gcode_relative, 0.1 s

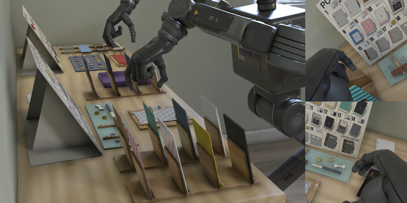R 486 -217 216, -15 42 -90, 98 -7 -19, 58, tips 15 9 124, 24 81 126, 6 84 125, -10 40 66, -21 39 59. L 519 204 178, 0 0 -100, -100 0 0, 40, tips 16 -9 119, 15 -85 120, 6 -44 74, -10 -40 66, -22 -39 59. Base. Camera 825 1296 531, -27 -90 -33, -96 29 0

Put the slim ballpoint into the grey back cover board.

T1 G91 G1 X-12.6 Y-15.0 Z-0.3 A3.5 B1.4 C-0.9 S37.3
T1 M100 (thumb) 0.0 2.1 0.1
T1 M100 (index) -0.1 -4.1 0.0
T1 M100 (middle) 0.0 -4.0 0.0
T2 G91 G1 X3.0 Y-27.9 Z-8.2 A0.0 B0.0 C0.0 S27.9
T2 M100 (thumb) 0.8 -2.9 -0.2
T2 M100 (index) 0.5 3.9 -1.0
